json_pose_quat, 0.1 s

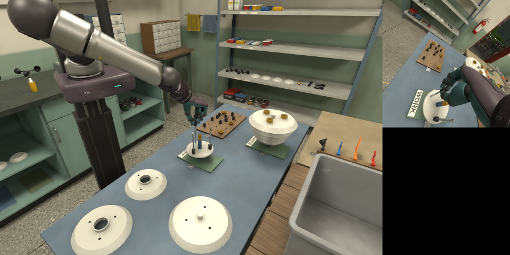R 418 284 163, -1 4 -100, -10 99 4, 5, tips 15 36 124, 24 55 125, 6 57 125, -10 42 56, -22 42 51. Base. Camera 1017 -152 577, -70 49 -51, 59 81 -3
{"arm": {"position": [0.418, 0.284, 0.163], "rotation": [0.004, 0.048, -0.999, -0.020], "gripper": 0.005, "thumb": [0.015, 0.036, 0.124], "index": [0.024, 0.055, 0.125], "middle": [0.006, 0.057, 0.125], "ring": [-0.010, 0.042, 0.056], "little": [-0.022, 0.042, 0.051]}, "base": [0.000, 0.000, 0.000]}

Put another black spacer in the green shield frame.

{"arm": {"position": [0.418, 0.284, 0.124], "rotation": [-0.007, 0.048, -0.999, 0.009], "gripper": 0.000, "thumb": [0.016, 0.046, 0.121], "index": [0.023, 0.050, 0.124], "middle": [0.006, 0.052, 0.123], "ring": [-0.010, 0.043, 0.056], "little": [-0.021, 0.041, 0.052]}}
